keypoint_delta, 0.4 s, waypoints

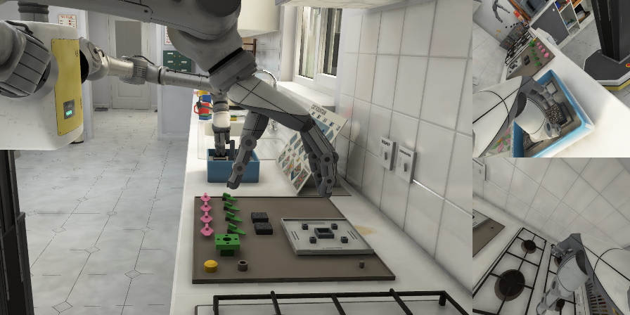R 64 176 553, 0 100 0, 100 0 -9, 104, tips 9 -10 133, 25 112 135, 6 113 135, -11 113 131. L -51 389 1591, 8 99 9, -10 -8 99, 38, tips 14 -23 134, 25 -78 135, 7 -78 135, -12 -47 60. Base. Camera 479, 1 25 97, 100 -3 0

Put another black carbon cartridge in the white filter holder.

R500500500501500500501500500m500500500 L497506500506501485503499515t501474493i499513497m500513496r500500500 B500500500
